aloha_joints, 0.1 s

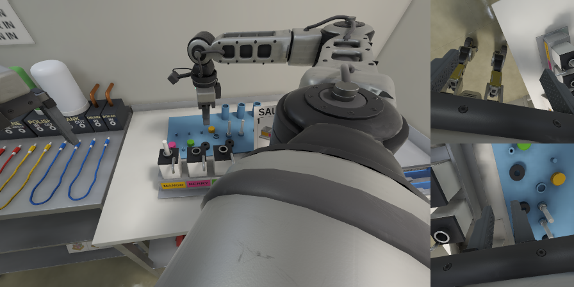R joints 85 93 -90 110 -91 85 -21, 332 -457 185, 0 0 -100, 60 -80 0, 24. L joints 117 -1 -99 80 -62 86 -102, 396 -78 335, 0 0 -100, 0 -100 0, 110. Torso joints 466. Base. Head -61 46. Camera 80 -70 540, 34 -61 -72, -87 -49 0
[2.042, -0.009, -1.727, 1.396, -1.078, 1.508, -1.788, 1.00, 1.479, 1.632, -1.568, 1.922, -1.594, 1.487, -0.358, 0.21, 0.466, 0.000, 0.000, 0.000, -1.057, 0.798]

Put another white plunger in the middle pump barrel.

[2.043, -0.010, -1.727, 1.396, -1.078, 1.508, -1.788, 1.00, 1.427, 1.674, -1.593, 1.804, -1.596, 1.408, -0.516, 0.21, 0.466, 0.000, 0.000, 0.000, -1.057, 0.798]
